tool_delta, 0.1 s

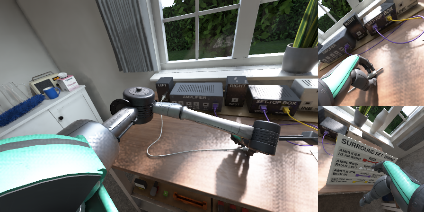R 518 190 29, 0 100 1, 71 0 70, 96, tips 15 -12 123, 21 106 124, 4 106 125, -13 107 122, -28 104 102. L 262 448 302, 11 99 2, -23 4 -97, 21, tips 14 -29 124, 23 -65 125, 7 -65 125, -10 -40 66, -22 -39 59. Base. Head 46 25. Camera 463, -9 55 83, 99 16 0

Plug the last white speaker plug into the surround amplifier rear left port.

R500501501500500500500t500500500 L499500503500500500500t500500500m500500500r500500500l500500499 B500500500
